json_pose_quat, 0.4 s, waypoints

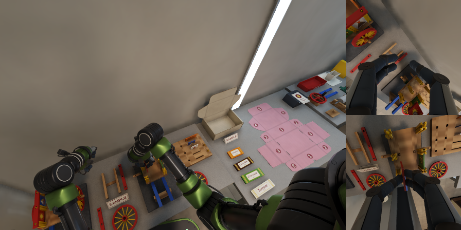R 406 66 1073, 2 -8 -100, 19 -98 8, 0, tips 0 -8 145, 12 8 146, -12 8 146. L 443 299 1121, 32 14 -94, 84 -50 22, 26, tips 0 22 145, 12 -20 146, -12 -21 146. Base. Head -10 51. Camera 107 -11 1793, 61 -11 -78, -17 -98 0
{"right": {"position": [0.406, 0.066, 1.073], "rotation": [0.041, 0.995, 0.094, 0.004], "gripper": 0.000, "thumb": [0.000, -0.008, 0.145], "index": [0.012, 0.008, 0.146], "middle": [-0.012, 0.008, 0.146]}, "left": {"position": [0.443, 0.299, 1.121], "rotation": [0.024, 0.847, 0.501, 0.177], "gripper": 0.026, "thumb": [0.000, 0.022, 0.145], "index": [0.012, -0.020, 0.146], "middle": [-0.012, -0.021, 0.146]}, "base": [0.000, 0.000, 0.000], "head": [-0.174, 0.897]}

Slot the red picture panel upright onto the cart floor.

{"right": {"position": [0.400, 0.084, 1.058], "rotation": [0.038, 0.990, 0.135, 0.003], "thumb": [0.000, 0.004, 0.139], "index": [0.012, -0.002, 0.142], "middle": [-0.012, -0.001, 0.143]}, "left": {"position": [0.443, 0.298, 1.121], "gripper": 0.025, "thumb": [0.000, 0.021, 0.145], "index": [0.012, -0.021, 0.146], "middle": [-0.012, -0.019, 0.146]}}
